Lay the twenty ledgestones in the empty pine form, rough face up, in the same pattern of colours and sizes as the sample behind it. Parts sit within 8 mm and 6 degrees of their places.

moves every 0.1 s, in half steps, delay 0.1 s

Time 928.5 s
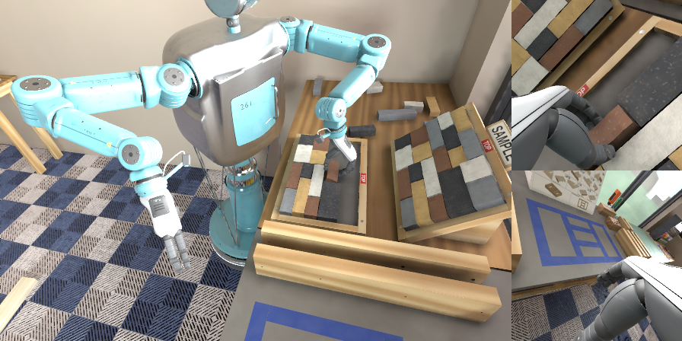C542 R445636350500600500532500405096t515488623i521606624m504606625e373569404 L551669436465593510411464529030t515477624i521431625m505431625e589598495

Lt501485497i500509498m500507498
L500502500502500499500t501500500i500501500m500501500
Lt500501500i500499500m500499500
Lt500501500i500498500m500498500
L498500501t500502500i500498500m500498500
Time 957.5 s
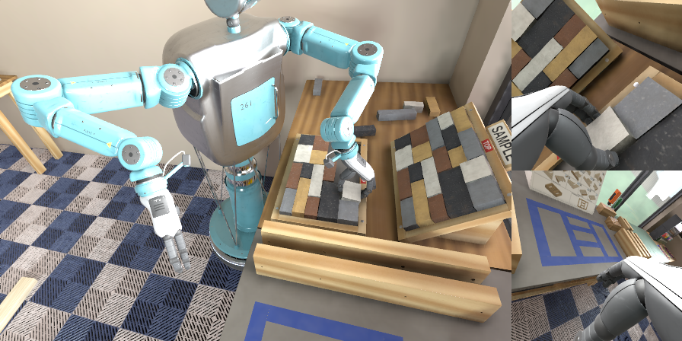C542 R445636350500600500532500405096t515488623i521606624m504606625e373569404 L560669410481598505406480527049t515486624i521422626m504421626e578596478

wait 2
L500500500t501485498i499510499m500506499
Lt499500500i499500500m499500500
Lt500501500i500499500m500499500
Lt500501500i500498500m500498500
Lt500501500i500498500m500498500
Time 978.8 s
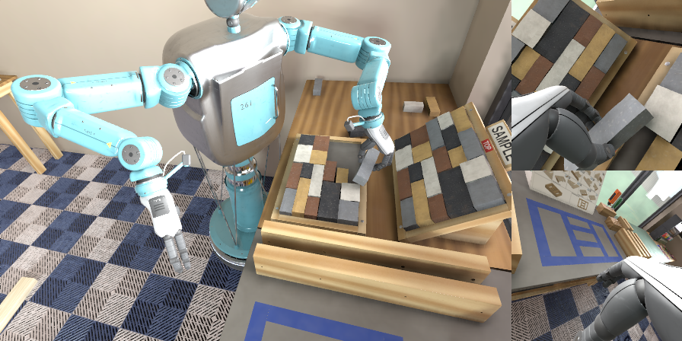C542 R445636350500600500532500405096t515488623i521606624m504606625e373569404 L575657427475596516418471549031t515476624i521430625m504430625e591601502

B471487536
B460481550
L497494502 B454477558
B454477558
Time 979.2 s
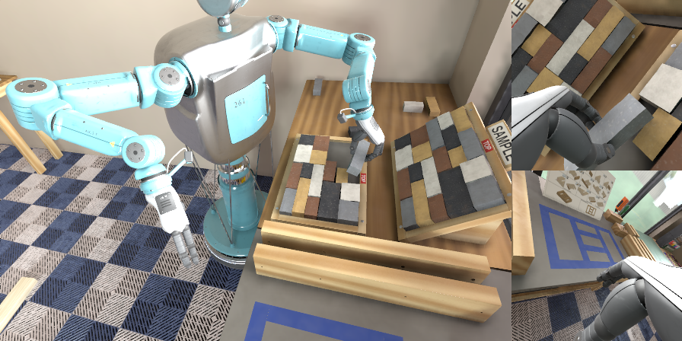C542 R448636352500600500539500408096t515488623i521606624m504606625e372569400 L572657439474596514415471543031t515476624i521430625m504430625e580601519

B460481551
B471487537
B485493519
hold
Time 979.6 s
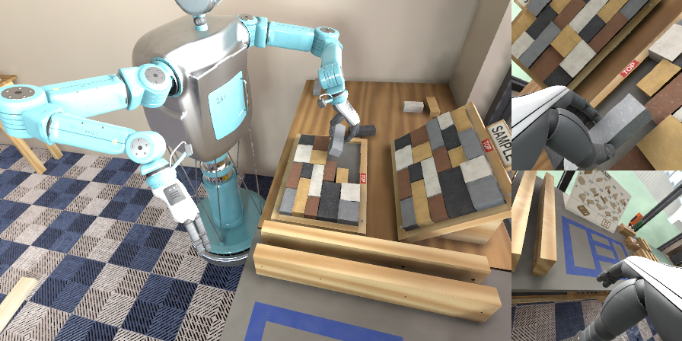C542 R452636358500600500554500416096t515488623i521606624m504606625e370569393 L560656464473596509409471529031t515476624i521430625m504430625e557601542

hold
Lt501474491i500519494
hold
hold
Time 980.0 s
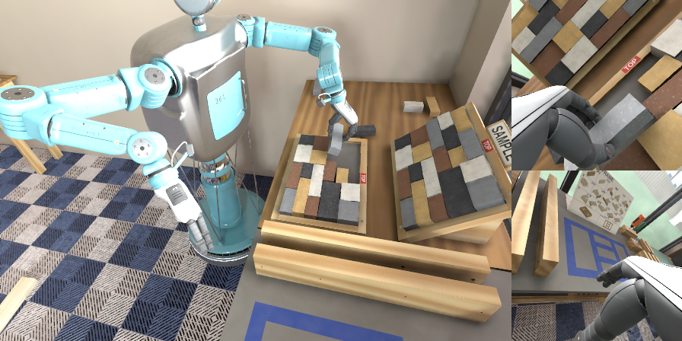C542 R453637358500600500555500417096t515488623i521606624m504606625e370569393 L559657467472596509408471527031t515476624i521430625m504430625e556601543

hold
L503512498500498500500
L505524497499496503500
L503532498
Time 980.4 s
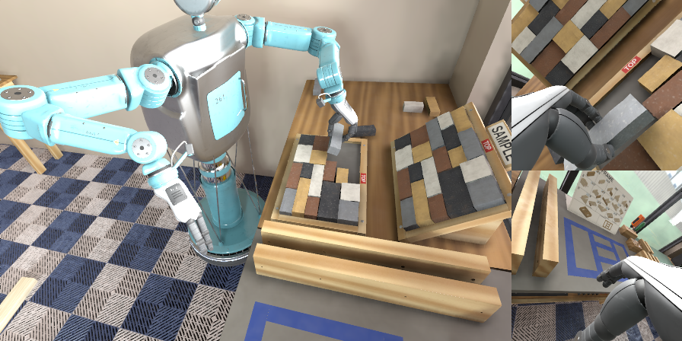C542 R453636358500600500555500417096t515488623i521606624m504606625e370569393 L560657467472596509408471527031t515476624i521431625m504430625e556602543

L501530497
L498526497
L494520494
L495518496
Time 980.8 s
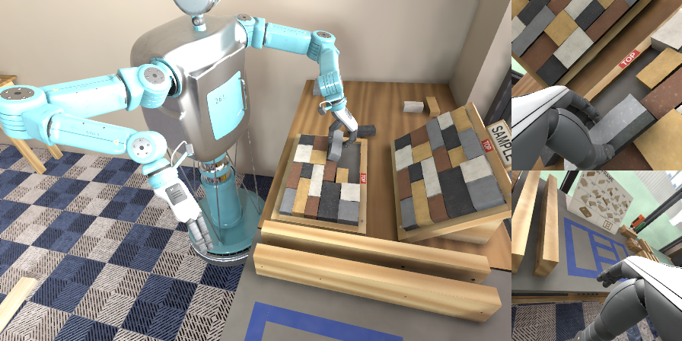C542 R453636358500600500555500417096t515488623i521606624m504606625e370569393 L560664466471595508408470526031t515476624i521431625m504430625e555605542

L497516499
L498512501
L498508501
L500504500
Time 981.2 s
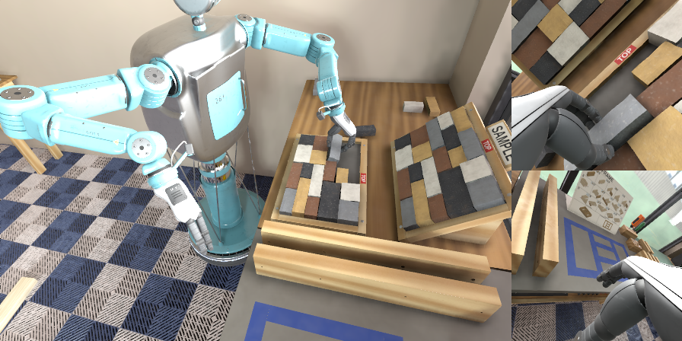C542 R453636358500600500555500417096t515488623i521606624m504606625e370569393 L559668465471595508408470525031t514476624i522431625m504430625e554607542

L500502500
hold
Lt503473492
hold
hold
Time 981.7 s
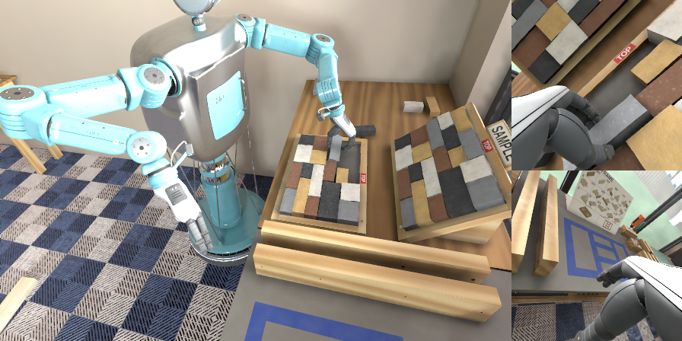C542 R453636358500600500555500417096t515488623i521606624m504606625e370569393 L559669465471595508408470525031t514476624i521431625m504430625e554608542

L500502500t501486497i499509498m500505498
Lt500499500i500499500m500499500
Lt500500499
Lt500500499i500498500m500498500
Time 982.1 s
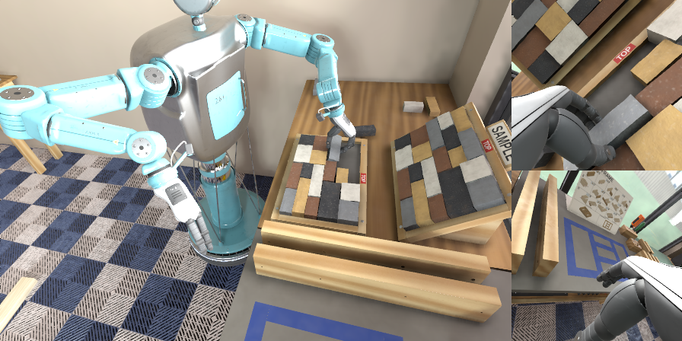C542 R453636358500600500555500417096t515488623i521606624m504606625e370569393 L559669465471595508408470526034t515478625i521430625m504430625e554608542

Lt500501499i500498500m500497500
Lt500501500i500497500m500497500
Lt500505500i500494500m500495500
hold
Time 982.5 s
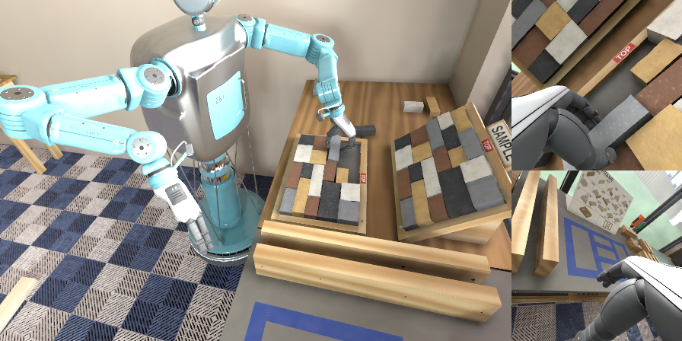C542 R453636358500600500555500417096t515488623i521606624m504606625e370569393 L559669465471595508408470526038t515481624i521428625m504427625e554608542

Lt501503500i500497500
hold
L500498500t501499500
L498496501
L494496501t500498500
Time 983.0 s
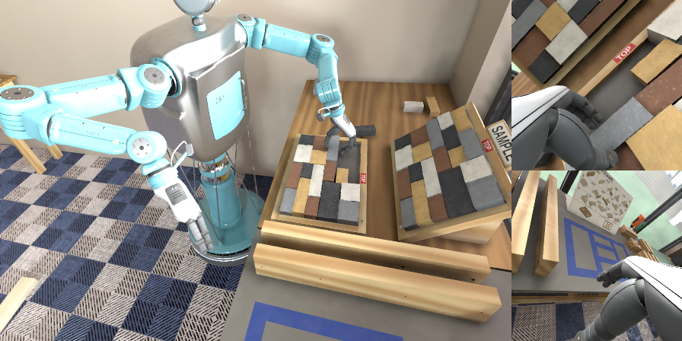C542 R453636358500600500555500417096t515488623i521606624m504606625e370569393 L559669465471595508408470525047t515485624i521423625m504423625e554608542

L490498503
L489500504
L490500503
L494500501
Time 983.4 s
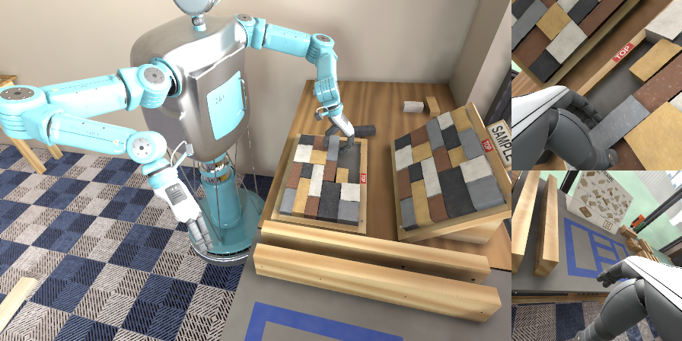C542 R453636358500600500555500417096t515488623i521606624m504606625e370569393 L557668466471595508408470526045t515484624i521423625m504423625e554608542

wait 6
Lm501500500
hold
hold
L503478498t500506500i500494500m500494500
L509454500500502500500
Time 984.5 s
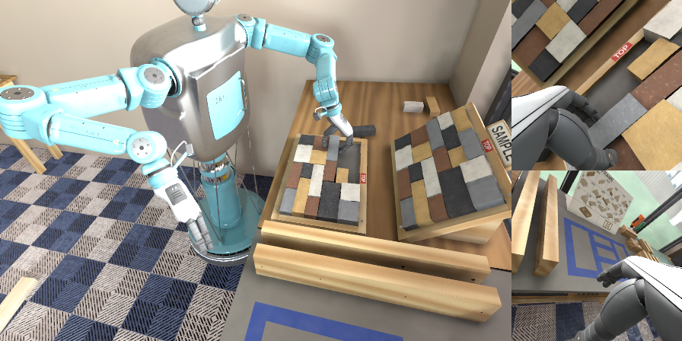C542 R453636358500600500555500417096t515488623i521606624m504606625e370569393 L557668466471595508408470525046t515483624i521423625m505423625e554608542

L517448509496512497500i500495500e511468524
L523458521491524496500
L529476527488532495500
L531490531488534495500
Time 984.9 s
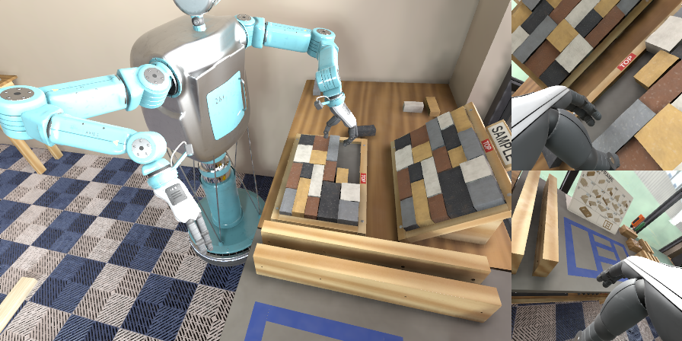C542 R453636358500600500555500417096t515488623i521606624m504606625e370569393 L560659468473596508410472534057t515489624i521417625m505417625e556603547

L531498531490536494500
L531500531490536494500
L532500528490534494500
L533500530490534494500
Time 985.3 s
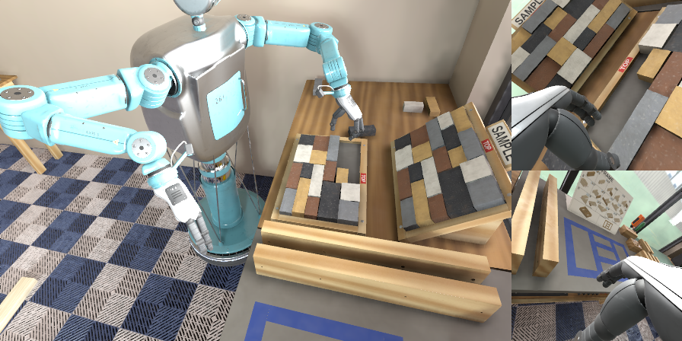C542 R453636358500600500555500417096t515488623i521606624m504606625e370569393 L566658474479598506421479558057t515489624i521417625m505417625e555602560

L531500531492534493500
L531500531493536495500
L530500529493536495500
L531500531493536495500
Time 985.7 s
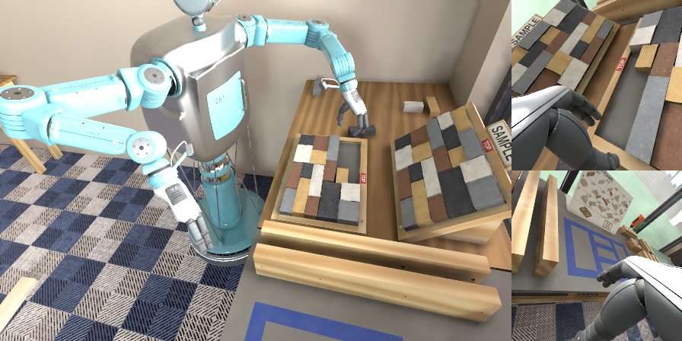C542 R453636358500600500555500417096t515488623i521606624m504606625e370569393 L572658480484599505435486575057t515489624i521417625m505417625e554601569

L531500531494534494500
L533500530493534492500e494490522
L532500528493536492500
L531500531496536493500
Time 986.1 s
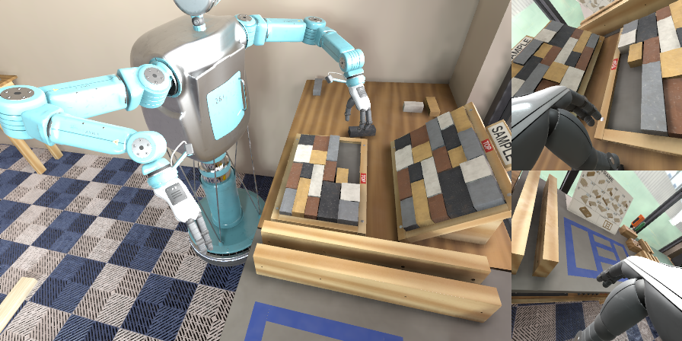C542 R453636358500600500555500417096t515488623i521606624m504606625e370569393 L579658486489599503456492589057t515489624i521417625m505417625e552600575

L531506531496536493500
L531510531495536491500
L530512529497536490500
L526512526498532492500
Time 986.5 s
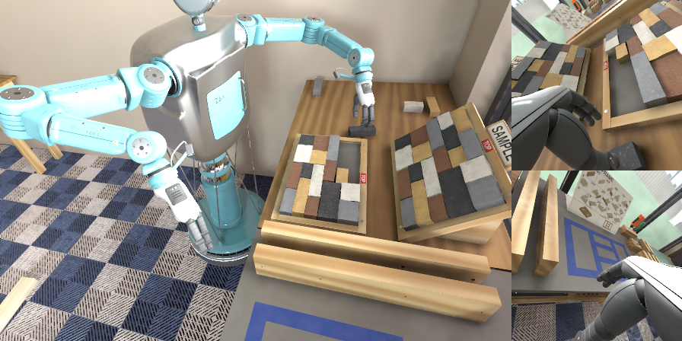C542 R453636358500600500555500417096t515488623i521606624m504606625e370568393 L587659493495600501483498599057t515489624i521417625m505417625e551601577

L522510520499526494500
L516506516500520496500
hold
L504500503
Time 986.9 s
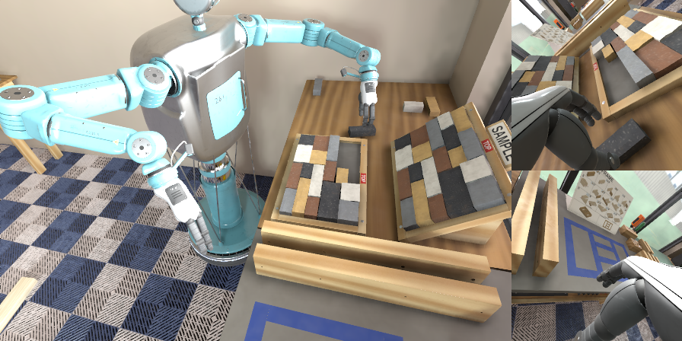C542 R453636358500600500555500417096t515488623i521606624m504606625e370568393 L592661497500600500503500600057t515489624i521417625m505417625e551603576

L502500499500500500500
hold
hold
L500524500500498500500t500493500i500505500m500505500
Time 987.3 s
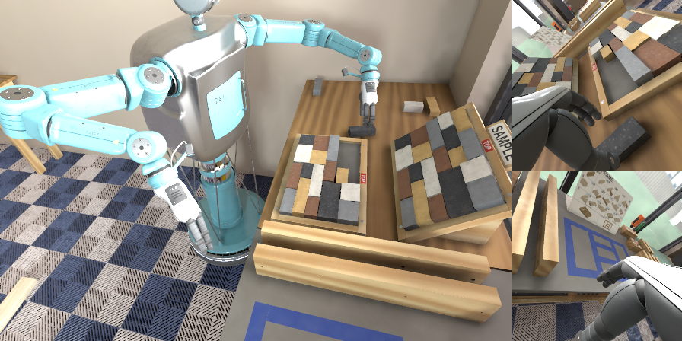C542 R453636358500600500555500417096t515488623i521606624m504606625e370568393 L592661498500600500504500600057t515489624i521417625m505417625e551603576

L499546498
L499548498500498500500i500505500m500505500
L499534498t500496500i500505500m500505500
L498526501t500497500i500505500m500505500
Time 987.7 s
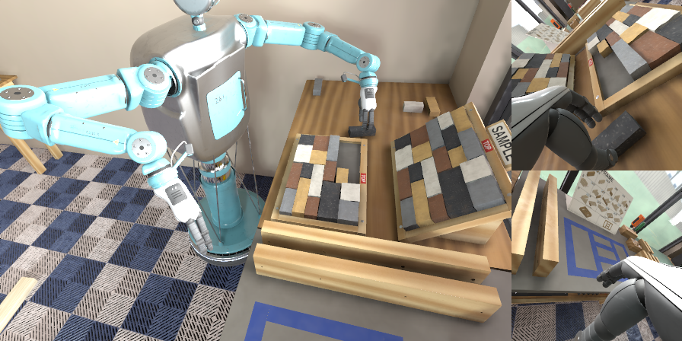C542 R453636358500600500555500417096t515488623i521606624m504606625e370568393 L592668497500600500503500600046t515483624i521422625m505422625e551606575

L500520500t500497500i500505500m499505500
L500514500t500497500i500505500m499505500
L500508500t500497500i500505500m500505500
Lt500497500i500505500m500505500
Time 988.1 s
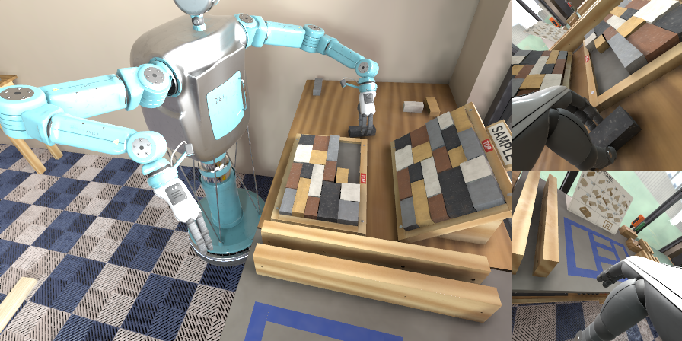C542 R453636358500600500555500417096t515488623i521606624m504606625e370568393 L592672497500600500503500600037t515480624i521428625m504428625e550608574

Lt499500500i500499500m500499500
Lt500491499i499505499m500503499
Lt501480495i499512497m500506498
Lt503472492i499518495m500510497
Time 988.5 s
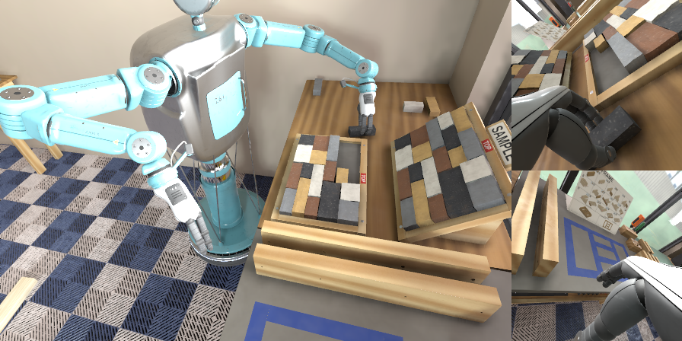C542 R453636358500600500555500417096t515488623i521606624m504606625e370568393 L592673497500600500503500600033t515478624i521430625m504430625e550608574

hold
Lt503472491i500519494m501511496
hold
hold
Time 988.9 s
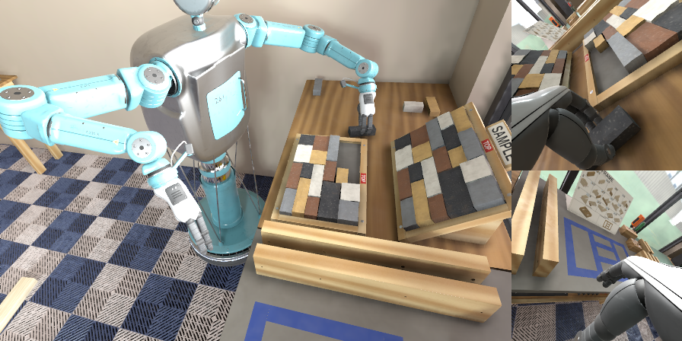C542 R453636358500600500555500417096t515488623i521606624m504606625e370568393 L592673497500600500503500600031t516477624i521431625m504431625e550608574

L500476500t502472491
L499448498500498500500e506470510
L496422489501490502500
L487416477503482505500
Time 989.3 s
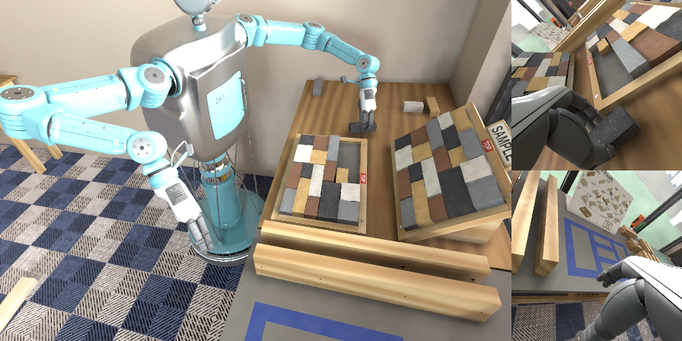C542 R453636358500600500555500417096t515488623i521606624m504606625e370568393 L592666497500600500501500600031t515477624i522431625m504431625e551605575

L483440466502474508500
L479470459503468510500
L477492455504464511500
L477496455506464510500
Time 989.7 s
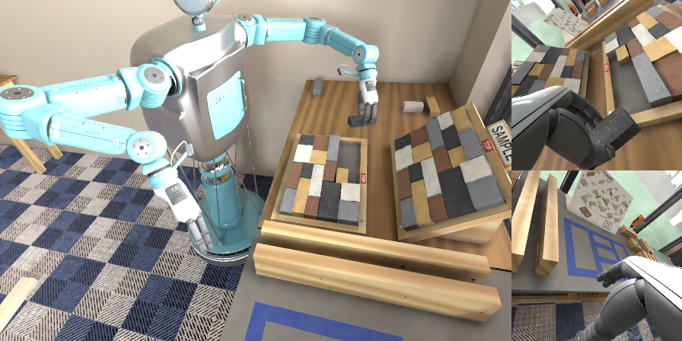C542 R453636358500600500555500417096t515488623i521606624m504606625e370568393 L588656490494600502482497598031t515477624i522431625m504431625e552600575

L477498455506464510500
L477498455508464509500
L477498455508464509500e512490464
L477498455508464509500e511490459
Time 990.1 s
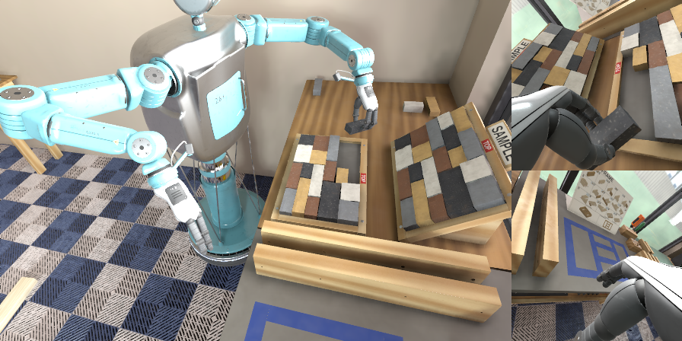C542 R453636358500600500555500417096t515488623i521606624m504606625e370568393 L584656482487599504460491591031t515477624i522431625m504431625e554599569

L477498455509464509500e510492456
L476498456509464509500
L476498456509464509500
L477500455512464509500
